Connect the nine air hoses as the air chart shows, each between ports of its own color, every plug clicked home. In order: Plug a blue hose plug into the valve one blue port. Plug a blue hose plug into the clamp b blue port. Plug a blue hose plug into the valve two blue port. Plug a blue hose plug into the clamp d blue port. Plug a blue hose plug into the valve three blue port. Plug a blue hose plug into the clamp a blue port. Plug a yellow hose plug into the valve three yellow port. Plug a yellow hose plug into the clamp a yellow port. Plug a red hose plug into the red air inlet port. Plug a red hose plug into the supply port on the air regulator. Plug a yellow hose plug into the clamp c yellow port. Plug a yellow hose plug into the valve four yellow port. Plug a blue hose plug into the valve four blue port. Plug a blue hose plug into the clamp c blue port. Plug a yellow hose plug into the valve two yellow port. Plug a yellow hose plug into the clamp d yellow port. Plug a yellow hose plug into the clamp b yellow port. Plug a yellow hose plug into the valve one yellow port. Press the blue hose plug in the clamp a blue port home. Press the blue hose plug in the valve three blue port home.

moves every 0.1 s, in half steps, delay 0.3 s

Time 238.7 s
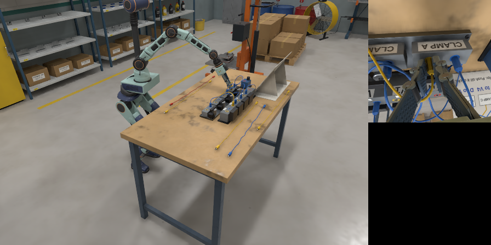C532 R586716730549586483533500594017e475616756

R494488501502498502500
R485476504501498504500
R473464504502492510500
R463458506505484517500
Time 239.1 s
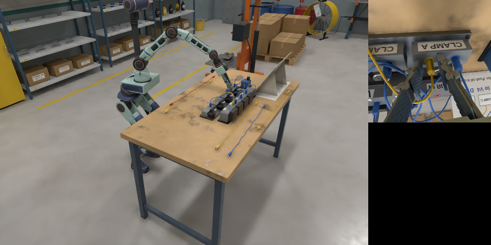C532 R585716730548586483533500594029e475616756

R454462499507480521500
R448474498506476525500
R444484495506474527500
R439492491506474529500
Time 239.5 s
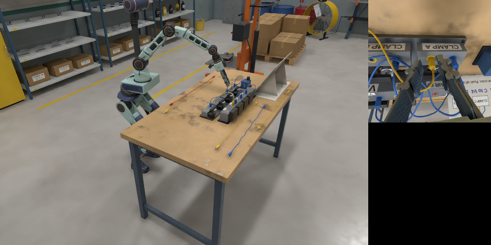C532 R579708731541590489525500597029e470612753

R437496490504476529500
R435498490502474529500
R437500490500474528500
R433502488497476530500
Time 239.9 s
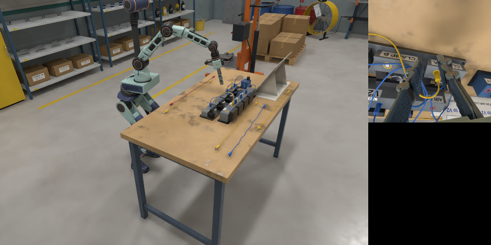C532 R566705730523597499506500600029e467610746

R431502485497476530500
R429502485496474528500
R427504485496474528500
R429504485493476529500
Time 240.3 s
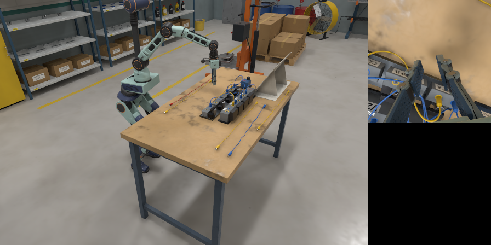C532 R552705727503600500487500599029e467610744

R430506483491476529500
R428506483490474527500
R426506481488474526500
R424508480488474526500
